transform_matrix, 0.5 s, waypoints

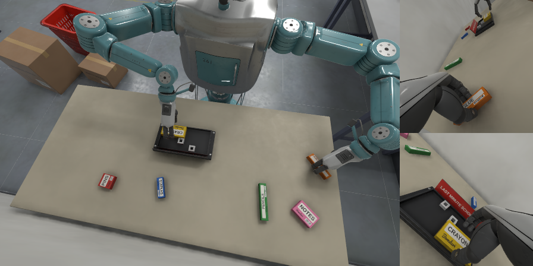R 483 -96 58, 0 -1 -100, 99 13 0, 56, tips 15 10 124, 22 81 126, 4 81 125. L 458 499 21, 0 -1 -100, -71 70 0, 22, tips 15 -27 125, 21 -63 126, 4 -64 125. Base. Camera 768 136 745, -39 -16 -91, -30 95 -4
right matrix: -0.129 0.992 0.004 0.483 0.992 0.129 -0.012 -0.096 -0.013 0.002 -1.000 0.058; gripper: 0.056; thumb: 0.015 0.010 0.124; index: 0.022 0.081 0.126; middle: 0.004 0.081 0.125
left matrix: -0.702 -0.713 -0.001 0.458 -0.713 0.702 -0.005 0.499 0.004 -0.003 -1.000 0.021; gripper: 0.022; thumb: 0.015 -0.027 0.125; index: 0.021 -0.063 0.126; middle: 0.004 -0.064 0.125
base: 0.000 0.000 0.000

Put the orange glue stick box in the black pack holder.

right matrix: -0.129 0.992 0.006 0.483 0.992 0.129 -0.012 -0.095 -0.013 0.005 -1.000 0.081; gripper: 0.065; thumb: 0.015 0.007 0.124; index: 0.022 0.086 0.125; middle: 0.004 0.087 0.125
left matrix: -0.702 -0.713 -0.001 0.457 -0.713 0.702 -0.005 0.499 0.004 -0.003 -1.000 0.047; gripper: 0.005; thumb: 0.016 -0.040 0.122; index: 0.020 -0.055 0.124; middle: 0.004 -0.060 0.124
